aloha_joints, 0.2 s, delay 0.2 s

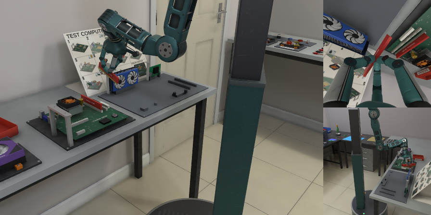R joints 12 5 107 -39 -101 -79, 442 -150 141, 35 -8 -94, 45 89 9, 1, tips 0 -14 151, 5 3 151, -5 3 152. Torso joints 806. Base. Camera -83 1042 579, 21 -88 -43, -97 -25 2
[0.214, 0.089, 1.865, -0.687, -1.759, -1.375, 0.01, 0.000, -0.014, 0.151, 0.005, 0.003, 0.151, -0.005, 0.003, 0.152, 0.806, 0.000, 0.000, 0.000]

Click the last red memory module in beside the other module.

[0.040, 0.277, 1.524, -0.609, -1.965, -1.293, 0.17, 0.000, 0.009, 0.137, -0.023, -0.013, 0.125, 0.024, -0.014, 0.125, 0.806, 0.000, 0.000, 0.000]
